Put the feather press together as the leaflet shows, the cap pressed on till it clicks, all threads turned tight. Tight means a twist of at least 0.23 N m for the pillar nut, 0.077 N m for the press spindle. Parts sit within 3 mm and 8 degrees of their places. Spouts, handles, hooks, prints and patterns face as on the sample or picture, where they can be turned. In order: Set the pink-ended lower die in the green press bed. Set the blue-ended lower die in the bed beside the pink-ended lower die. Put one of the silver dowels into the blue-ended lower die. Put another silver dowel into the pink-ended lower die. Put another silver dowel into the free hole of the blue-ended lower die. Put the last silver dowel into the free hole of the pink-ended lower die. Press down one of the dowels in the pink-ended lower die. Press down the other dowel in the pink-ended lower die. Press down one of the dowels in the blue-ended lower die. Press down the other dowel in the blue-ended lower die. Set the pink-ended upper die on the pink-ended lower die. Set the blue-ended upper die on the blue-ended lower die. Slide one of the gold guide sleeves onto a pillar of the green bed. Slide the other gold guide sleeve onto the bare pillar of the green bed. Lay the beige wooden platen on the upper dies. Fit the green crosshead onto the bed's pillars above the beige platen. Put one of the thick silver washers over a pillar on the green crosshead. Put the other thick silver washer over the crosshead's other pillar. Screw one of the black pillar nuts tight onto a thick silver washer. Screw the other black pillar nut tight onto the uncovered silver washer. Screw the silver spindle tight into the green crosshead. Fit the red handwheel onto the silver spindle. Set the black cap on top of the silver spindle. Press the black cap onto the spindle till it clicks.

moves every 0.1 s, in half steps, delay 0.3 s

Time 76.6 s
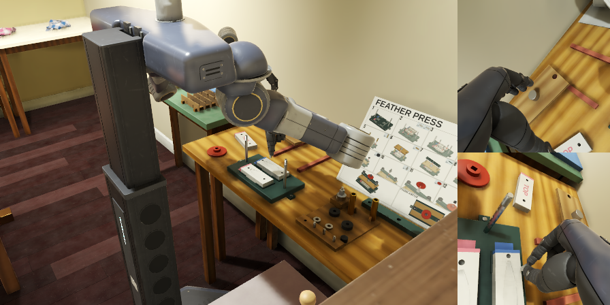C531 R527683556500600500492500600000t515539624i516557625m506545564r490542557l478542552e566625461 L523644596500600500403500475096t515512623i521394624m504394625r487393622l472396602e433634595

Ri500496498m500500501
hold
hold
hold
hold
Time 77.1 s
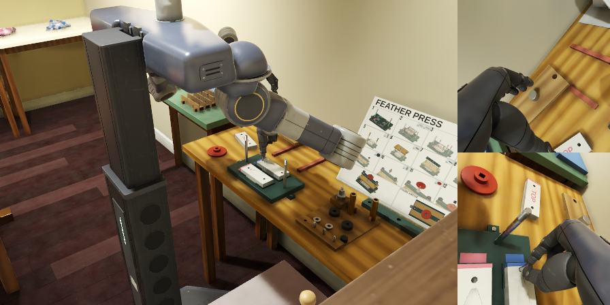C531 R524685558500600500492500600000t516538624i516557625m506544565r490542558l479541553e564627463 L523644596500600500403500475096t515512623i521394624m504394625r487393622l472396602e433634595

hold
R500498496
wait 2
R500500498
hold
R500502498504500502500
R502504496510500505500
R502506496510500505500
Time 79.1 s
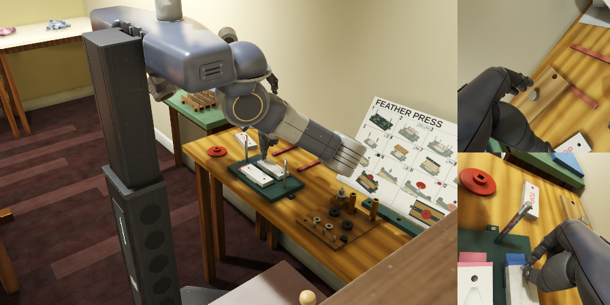C531 R524687557497600505492494599000t516538624i516557625m506544565r490542558l479541553e563630458 L523644596500600500403500475096t515512623i521394624m504394625r487393622l472396602e433634595

Rt500496500i499504500
Rt500492500i499508500m500500502r500500502l500500502
Rt500492500r500498503l500499504
Rm500497505r500498504
Rm500498504r500498504l500500503
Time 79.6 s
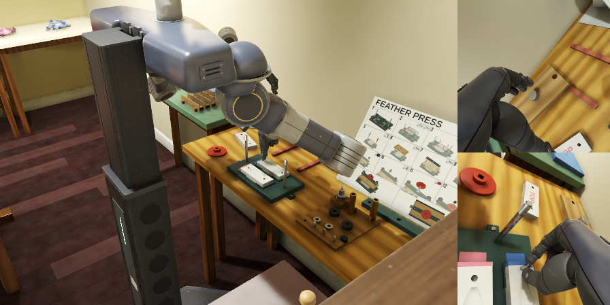C531 R524687557497600505492494600003t515534624i516560625m507544565r490542558l479541553e563630458 L523644596500600500403500475096t515512623i521394624m504394625r487393622l472396602e433634595

Rm500499504l500500502
Rr500500502
Rm500500502r500500502l500500502
R500490498m500500502
R502476498r500500502l501500501
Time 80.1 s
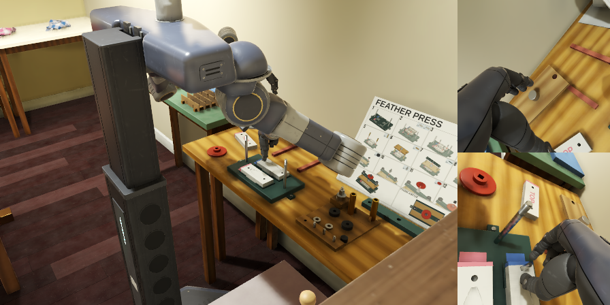C531 R524687557497600505492494600012t515527624i515566625m507542571r490540564l478540558e563630458 L523644596500600500403500475096t515512623i521394624m504394625r487393622l472396602e433634595

R517474491m500501501
R540484477m499501501
R562494459l500499500e522468452
R571500442498500500500e524462436
R571504428e517462423
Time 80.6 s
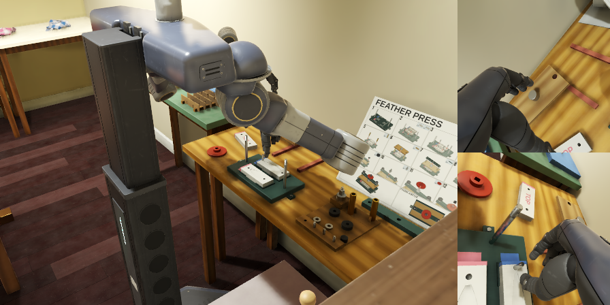C531 R529683555497600505492494600012t515527624i515566625m507543573r490540566l479540559e566627455 L523644596500600500403500475096t515512623i521394624m504394625r487393622l472396602e433634595

R563504419498500498500e509462417
R556502413498500498500e503460416
R548502408e497456415
R543502405498500500500
R535502403496500500500
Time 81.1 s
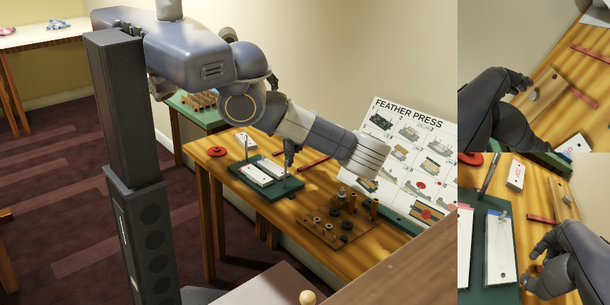C531 R547684536498600504492496600013t515527624i515566625m506543574r490540566l479539559e569617434 L524644596500600500403500475096t515512623i521394624m504394625r487393622l472396602e433634595

R529502402
R523502400
R515502399498500498500e465452425
R509502398496500498500e456458428
R505502398e444470429
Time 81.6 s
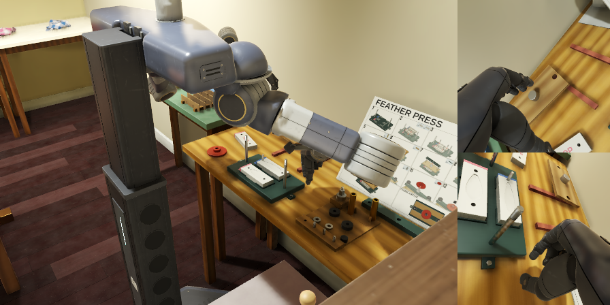C531 R556685510499600503492497600013t515527624i515566625m506543574r490540566l479539559e563605410 L524644596500600500403500475096t515512623i521394624m504394625r487393622l472396602e433634595

R499502398
R490502405498498500500
R485502418
R485506438
R489514465498500500500
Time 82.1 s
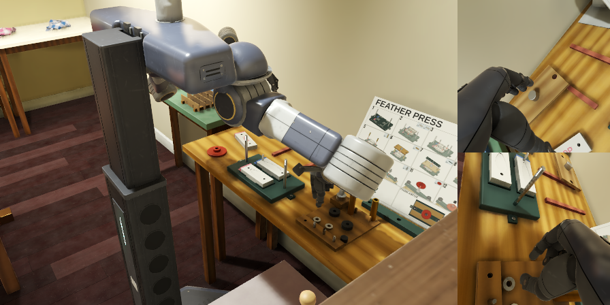C531 R558685484500600502493498600013t515527624i515566625m506543574r490540566l479539559e550598394 L524644596500600500403500475096t515512623i521394624m504394625r487393622l472396602e433634595

R493514485
hold
hold
hold
hold
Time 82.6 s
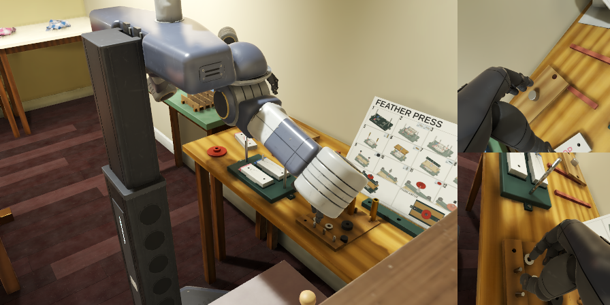C531 R555688473500600500492500600013t515527624i515566625m506543574r490540566l479539559e536598384 L524644596500600500403500475096t515512623i521394624m504394625r487393622l472396602e433634595

hold
hold
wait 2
R498512500t500504500i500496500e509504507
R498526500
R498528502i500496500
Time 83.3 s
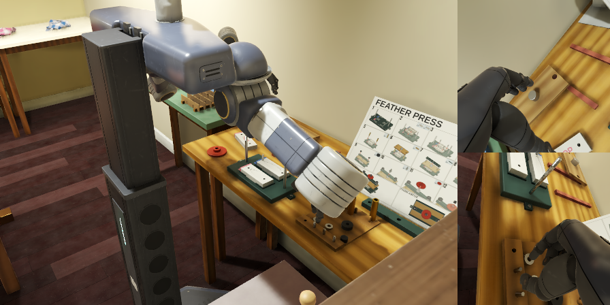C531 R555688473500600500492500600013t515527624i515566625m506543574r490540566l479539559e537598385 L524644596500600500403500475096t515512623i521394624m504394625r487393622l472396602e433634595

R496524500t499503500i500495500
R496518500t499503500
R498512500t500503500i501495500
R500506498t500504500i500495500
Ri500495500
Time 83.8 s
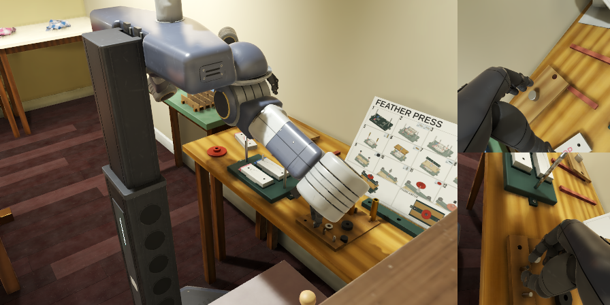C531 R555694473500600500492500600004t515532624i516560625m506543574r490540566l479539559e538602386 L524644596500600500403500475096t515512623i521394624m504394625r487393622l472396602e433634595

R498500500t500504500i500495500
Rt500502500
Rt501503499i501495498r500501499
Rt501508497i502492496m501500497r500500497l500501498
Rt501509497i502491496l501500497
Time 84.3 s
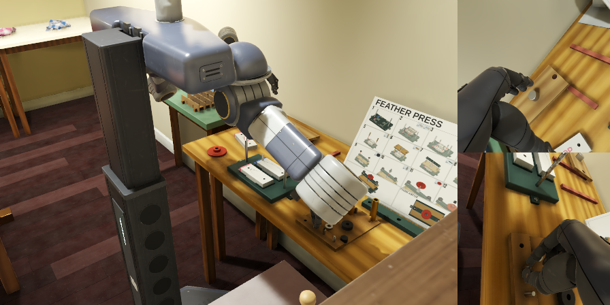C531 R555695473500600500492500600000t515536625i516555626m506543574r490540566l479539559e538603386 L524644596500600500403500475096t515512623i521394624m504394625r487393622l472396602e433634595

Rt501510497m500500497r500500497l501501497
R498496500i501491497m500500497r500500497l501501498
R498476502t501510497i501490497m500500497r500500497l501500498
R497452510500502500500m500500497r500500497l500500498
R496428528500508500500m500500497r500500497l500500498e529442509
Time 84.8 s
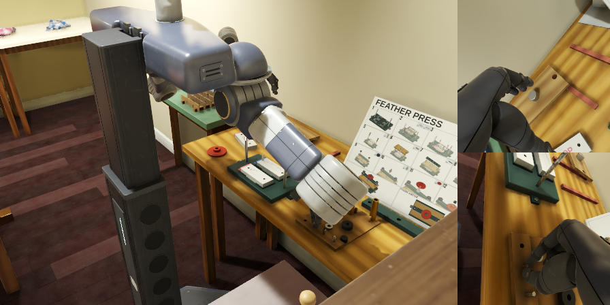C531 R555695473500600500492500600000t515537624i517554625m506543571r490540563l479540556e538603386 L524644596500600500403500475096t515512623i521394624m504394625r487393622l472396602e433634595

R490416547500512500500t501510497i502489496m500500497l500500498
R484416565500514500500t501511497m500500497r500501497l500501498
R477422574500514500500m500500497l500501498e549472534
R469432580500514500500t501511496m500501498e539524536
R462440583500516500500i502488495r499501499l500501499e541558540
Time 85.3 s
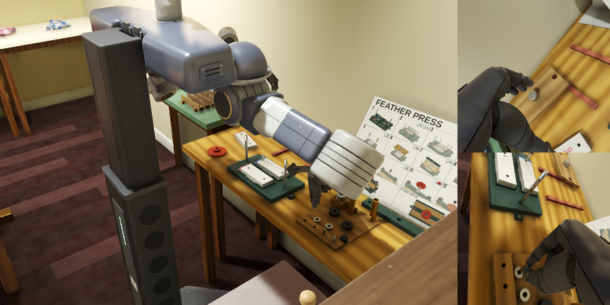C531 R553677483500600500499500600000t515537624i516554626m506543565r490540558l479540553e546588390 L524644595500600500403500475096t515512623i521394624m504394625r487393622l472396602e433634595

R460450587500518500500t502512496m500501499e553576561
R456462590502520500500r499502499e560584588
R450474592502520500500
R444484591500518500500
R440498589500518500500
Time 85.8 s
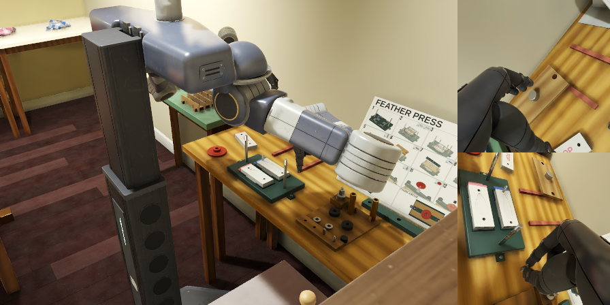C531 R544662506500600500514500599000t515537624i516553625m506545563r490542556l478542551e560602405 L523644595500600500403500475096t515512623i521394624m504394625r487393622l472396602e433634595

R436512587500516500500e523564653
R433526580500516500500e503556647
R431538574500516498500e482556633
R432554566500514498500e468554612
R437564557502514500500e458550589
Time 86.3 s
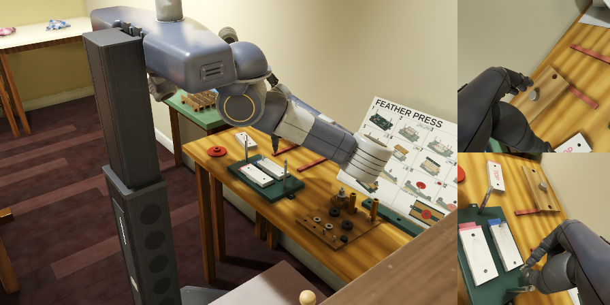C531 R528663531500600499530501595000t515537624i516553625m506545563r490543556l478542551e568622444 L524644596500600500403500475096t515512623i521394624m504394625r487393622l472396602e433634595

R446570539502512500500e458546561
R457570526502510500500e463538537
R475558514500506500500
R488540505500504500500
R496520500
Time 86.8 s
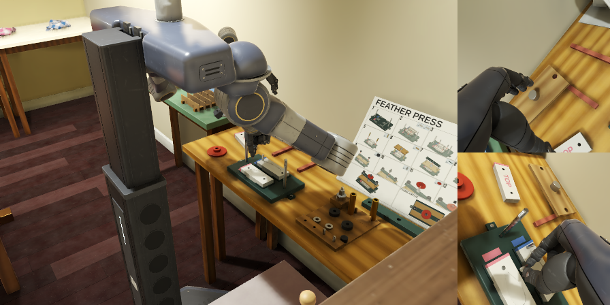C531 R512680545500600500542500591000t515537624i516553625m506545563r490543556l478542551e558635466 L523644596500600500403500475096t515512623i521394624m504394625r487393622l472396602e433634595

R498506496
hold
hold
hold
hold
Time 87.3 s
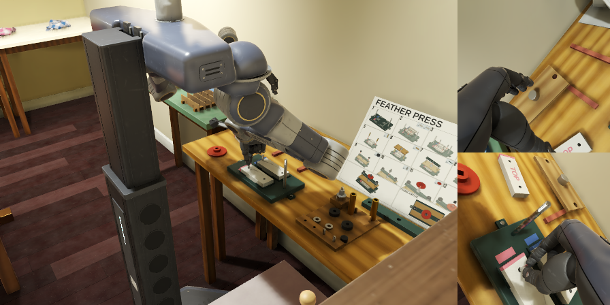C531 R511686545500600499543501590000t515537624i516553625m506545563r490543556l478542551e556637466 L523644596500600500403500475096t515512623i521394624m504394625r487393622l472396602e433634595

R500500498508500501500
R500504496516500503500
R501504494
R500504496
R500504498
R500504498
hold
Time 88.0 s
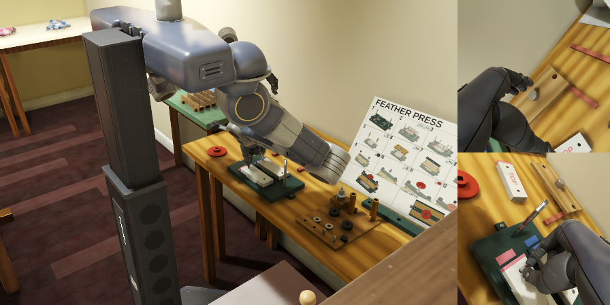C531 R511686545498600506543495590000t515537624i516553625m506545563r490543556l478542551e556638462 L523644596500600500403500475096t515512623i521394624m504394625r487393622l472396602e433634595

R498502498
hold
hold
hold
Rt501506498i501494498
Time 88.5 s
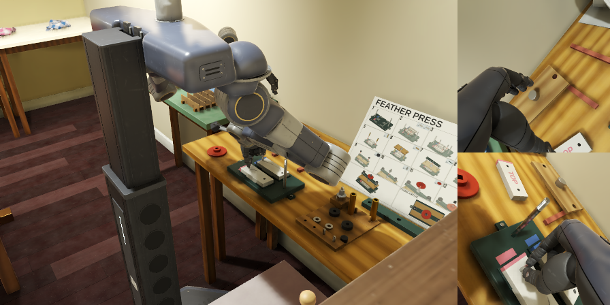C531 R511687546498600506543495590000t515537624i516553625m506545563r490543556l478542551e556639462 L523644596500600500403500475096t515512623i521394624m504394625r487393622l472396602e433634595

Rt501500500i500499500
R500498498t500498500i500501500
Rt500497500i500502500
Rt500497500i500504500
Rt500493500i499510500m500500502r500499502l500499501
Rt500493500i499510500m500497504r501497503l500500503
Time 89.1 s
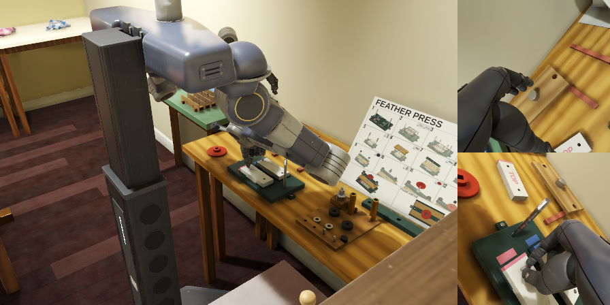C531 R511687545498600506543495590000t515535624i516555626m506545563r490543556l478542551e556639462 L523644596500600500403500475096t515512623i521394624m504394625r487393622l472396602e433634595

Rt500495500m500499507r500498506l500499503
Rm500500504r500499504l501498506
Rm500500503r500500503
Rm500500502r500500502l500500503
Rm500500502r500500502l500500502
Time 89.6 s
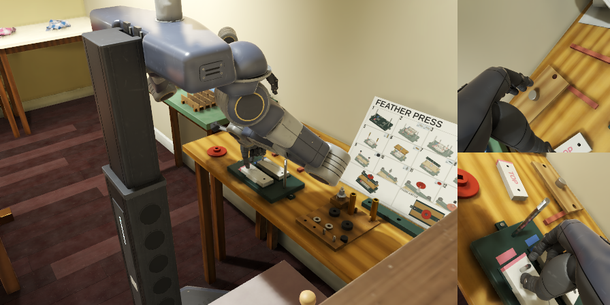C531 R511687546498600506543495590012t515527624i515566626m507543568r490540561l478541554e556639462 L523644596500600500403500475096t515512623i521394624m504394625r487393622l472396602e433634595

R500486496m500500502r500500502
R503464494m500500502r500500502
R517444485500498500500m500500502r500500502e523476492
R539428469500496500500m500500502e539460469
R557428451498496500500e545452442
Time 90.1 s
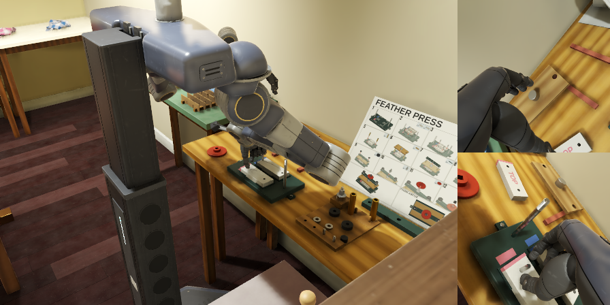C531 R511685545498600506543495590013t515527624i515566626m507543571r490540564l478539559e556638462 L523644596500600500403500475096t515512623i521394624m504394625r487393622l472396602e433634595

R564438435498496500500m500501502e541448417
R567450426498494500500e533442397
R567460420498494500500e521436379
R566472415498494500500e504430368
R562482411498494500500e486422362
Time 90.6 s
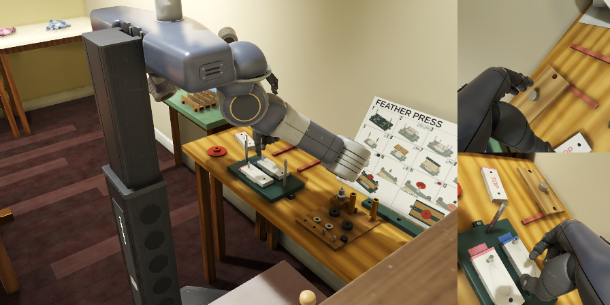C531 R524668534498600506540496591013t515527624i515566626m507543574r490540566l478539559e567625444 L524644596500600500403500475096t515512623i521394624m504394625r487393622l472396602e433634595

R560492407498494500500e466416362
R559500405498496498500e449410369
R555508402498496498500e438400386
R553516402496494500500e436394408
R549524404496494500500e442392435
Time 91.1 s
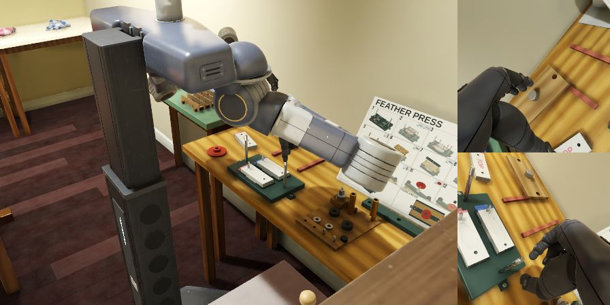C531 R540663513499600504535497594013t515527624i515566626m507544574r490540566l478539559e564608413 L524644596500600500403500475096t515512623i521394624m504394625r487393622l472396602e433634595

R543532405498494500500
R538542407
R532552410500496500500
R522548430498494498500
R512530461
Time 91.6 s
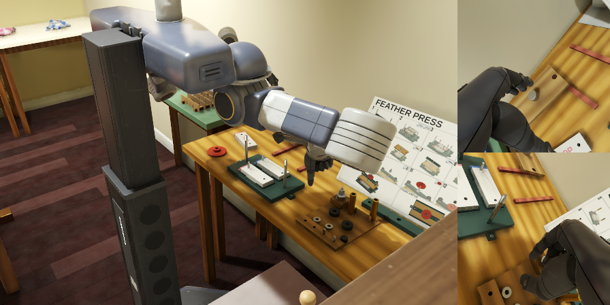C531 R555669483499600501530499595013t515527624i515566626m507544574r490540566l478539559e546576391 L524644596500600500403500475096t515512623i521394624m504394625r487393622l472396602e433634595

R502518482
R499514488
R499514486
R499514486
R501514488
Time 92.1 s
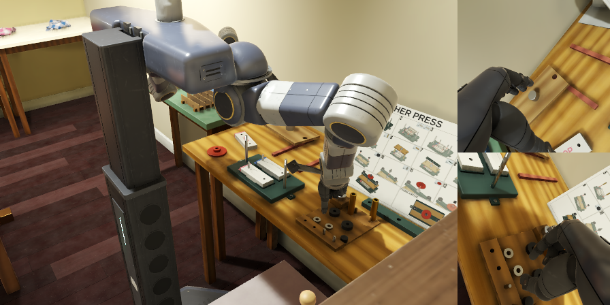C531 R560679470500600501527499596013t515527624i515566626m507544574r490540566l478539559e547571393 L524644596500600500403500475096t515512623i521394624m504394625r487393622l472396602e433634595

R501514488500498500500
R499516490e502508498
R499516492e495520491
R500514496e495522491
R500512496e497518494
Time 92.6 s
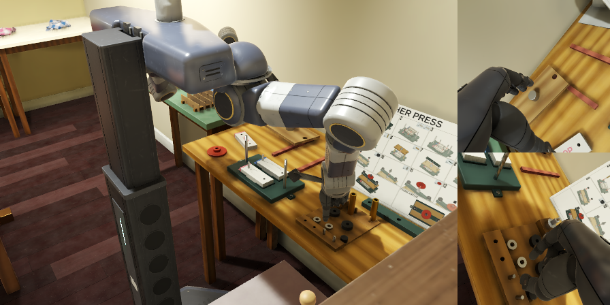C531 R560683467500600501527499596013t515527624i515566626m507544574r490540566l478539559e548571393 L524644595500600500403500475096t515512623i521394624m504394625r487393622l472396602e433634595

R498514496e497518494
R498512498e498516496
Re500512500
hold
hold
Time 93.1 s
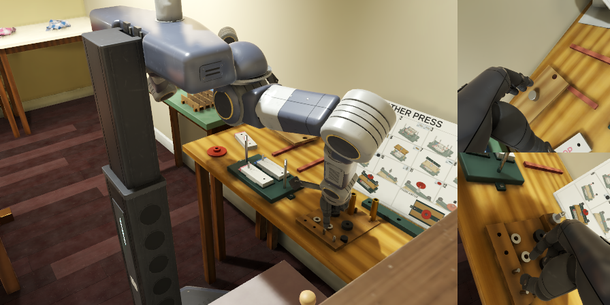C531 R561687465500600501527499596013t515527624i515566626m507544574r490540566l478539559e546577390 L524644595500600500403500475096t515512623i521394624m504394625r487393622l472396602e433634595

hold
R498508500t500504500i500495500
R496516500e500518496
R496518500t500504500i500494500e502522500
R498520498498500500500t500504500i501494500e506518501
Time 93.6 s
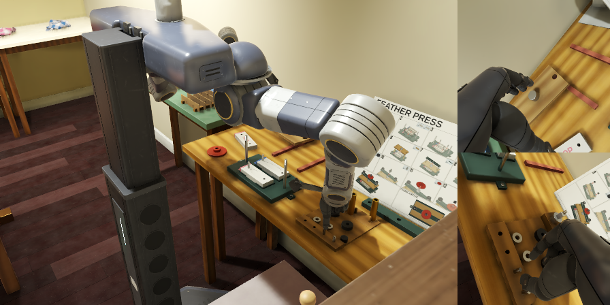C531 R561688465500600501527499596013t515527624i515566626m507544574r490540566l478539559e546578390 L524644596500600500403500475096t515512623i521394624m504394625r487393622l472396602e433634595

R498522500i501494500e506524501
R498520500t500504500i501494500e500522496
R498514500t500504500i501494500e485528489 Le502502500
R498506498t499504500i500495499e487518491
R498502498t500501500i500497499e498506496
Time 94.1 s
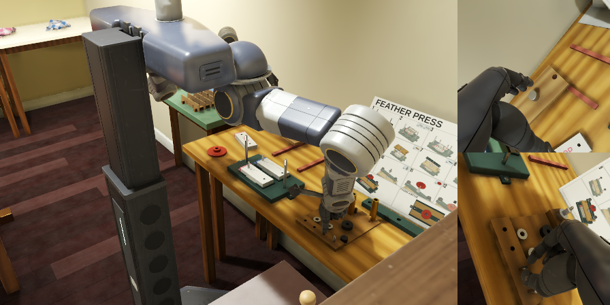C531 R560693465500600500526500597003t515533624i516558626m507544575r490540566l478539559e547583390 L524644596500600500403500475096t515512623i521394624m504394625r487393622l472396602e433634595

Rt501505498i501493497m500500499r500500499e502502500
Rt501510496i502488495m500500497r500500497l501500497
Rt501513496i502486495
Ri502487495m500500497r500500497
Rm500500497r500500497l501500498
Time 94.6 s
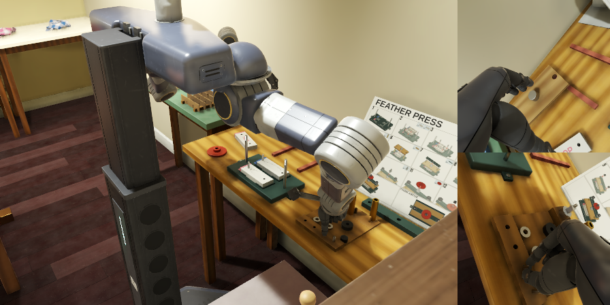C531 R560695465500600500526500596000t515535624i516553626m507544574r490540565l478539559e545587389 L524644596500600500403500475096t515512623i521394624m504394625r487393622l472396602e433634595

Rm500500497l501501498
Rm500500497r500500497l500500498
R498496500t502512496m500500497r500501497l500500498
R498492500
R498486500m500500497r500501498l500501498
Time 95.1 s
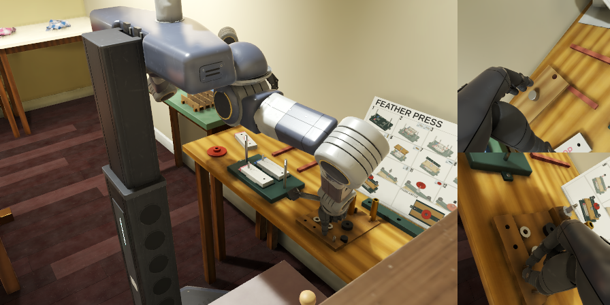C531 R560695465500600500526500596000t515536624i516553626m507544569r490540561l479540555e545587389 L524644596500600500403500475096t515512623i521394624m504394625r487393622l472396602e433634595

R498480500
R498472500m500500497r500501498
R498466500
R498462500i502488495m500501498r499501499l500501499
R498462500
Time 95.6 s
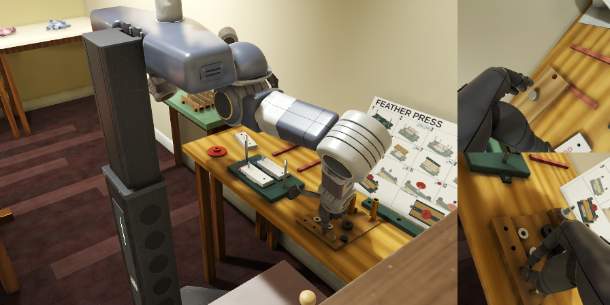C531 R560692465500600500526500596000t515536624i516553625m507544565r490541557l479541552e545582389 L524644596500600500403500475096t515512623i521394624m504394625r487393622l472396602e433634595

R498468500
R498476500r500502499
R498486500
hold
hold
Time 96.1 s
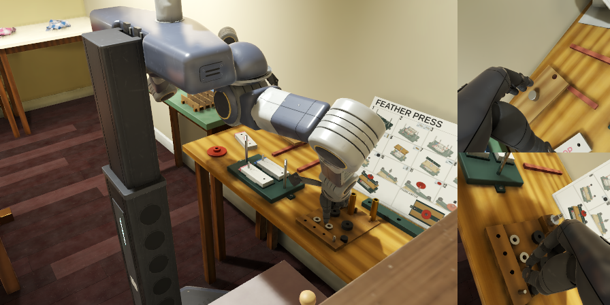C531 R560683465500600500526500596000t515536624i516553625m507545563r490542556l478542551e540577387 L524644596500600500403500475096t515512623i521394624m504394625r487393622l472396602e433634595

hold
Re509492507
Re519482514
Re521480516
Re517484514
Re513488511
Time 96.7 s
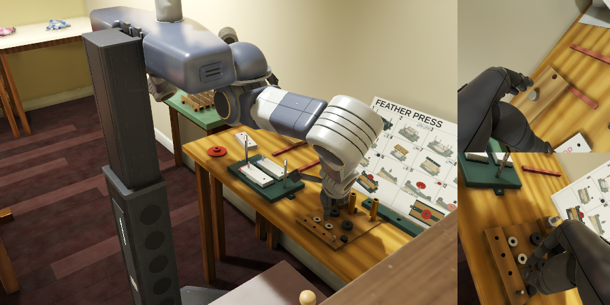C531 R560682465500600500526500596000t515536624i516553625m507545563r490543556l478542551e540576387 L524644595500600500403500475096t515512623i521394624m504394625r487393622l472396602e433634595

Re509492509
Re507494507
hold
Re506496505
hold
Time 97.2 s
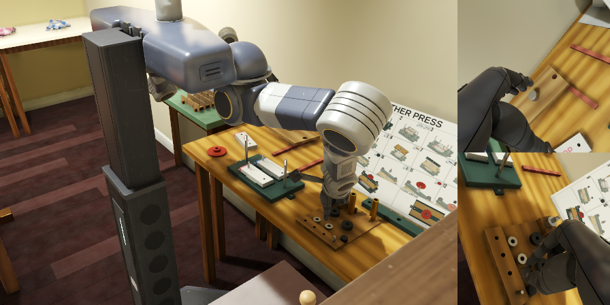C531 R560682465500600500526500596000t515536624i516553625m507545563r490543556l478542551e544572390 L524644596500600500403500475096t515512623i521394624m504394625r487393622l472396602e433634595

Re505496507
hold
R498498500e505498507
Re506494505
hold
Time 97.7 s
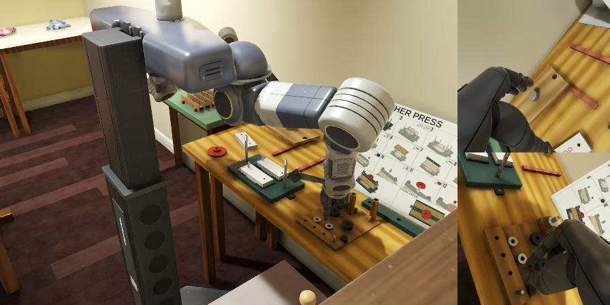C531 R560682465500600500526500596000t515536624i516553625m507545563r490543556l478542551e546571391 L524644596500600500403500475096t515512623i521394624m504394625r487393622l472396602e433634595

hold
R499494510504500498500
R498486526510500497500
R499480538516502497500
R498476544518504496500
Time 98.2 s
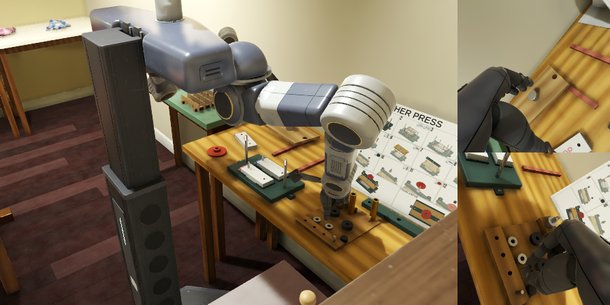C531 R560681466500600500526500596000t515536624i516553625m507545563r490543556l478542551e546571391 L524644596500600500403500475096t515512623i521394624m504394625r487393622l472396602e433634595

R500472548521506494500
R504470549521508494500
R506468547519510494500
R506468545519512494500e479548486
R508468541517514493500e471560483
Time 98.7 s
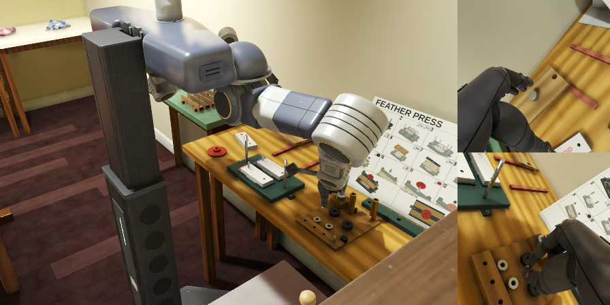C531 R561675478504599516529484594000t515536624i516553625m507545563r490543556l478542551e541580386 L524644596500600500403500475096t515512623i521394624m504394625r487393622l472396602e433634595

R509470537514514495500
R505476529510516497500
R506480523506516497500
R505486516502516498500
R501492510498516500500
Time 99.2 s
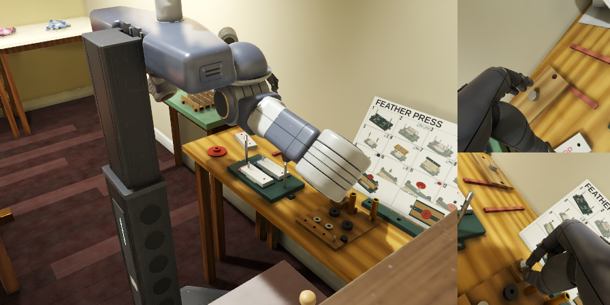C531 R564667489512595529539469586000t515536624i516553625m507545563r490543556l478542551e535593383 L524644596500600500403500475096t515512623i521394624m504394625r487393622l472396602e433634595

R494498503494516501500
R488502499490514503500
R482506494487510507500
R477510492485508509500
R473514490483506511500
